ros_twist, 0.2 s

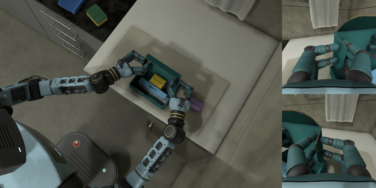R 653 -201 953, 87 49 -4, 49 -87 0, 10, tips 18 -38 131, 19 -11 114, -19 -12 113, -19 -38 131. L 630 -4 952, 97 -25 -4, -25 -97 0, 8, tips 18 38 131, 19 14 110, -19 15 110, -19 38 131. Base. Camera 251 -322 2045, 22 19 -96, 67 -75 0

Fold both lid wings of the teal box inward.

right_twist: {linear: {x: -0.007, y: -0.022, z: -0.001}, angular: {x: 0.00, y: 0.00, z: 0.00}}
right_gripper: {position: 0.012}
right_thumb: {thumb_x: 0.000, thumb_y: -0.006, thumb_z: 0.000}
right_index: {index_x: 0.000, index_y: 0.010, index_z: 0.005}
right_middle: {middle_x: 0.000, middle_y: 0.010, middle_z: 0.005}
right_ring: {ring_x: 0.000, ring_y: -0.005, ring_z: 0.000}
left_twist: {linear: {x: -0.011, y: 0.021, z: 0.000}, angular: {x: 0.00, y: 0.00, z: 0.00}}
left_gripper: {position: 0.008}
left_thumb: {thumb_x: 0.000, thumb_y: -0.005, thumb_z: 0.000}
left_index: {index_x: 0.000, index_y: -0.010, index_z: 0.003}
left_middle: {middle_x: 0.000, middle_y: -0.008, middle_z: 0.002}
left_ring: {ring_x: 0.000, ring_y: -0.007, ring_z: 0.000}
cmd_vel: {linear: {x: 0.000, y: 0.000}, angular: {z: 0.00}}
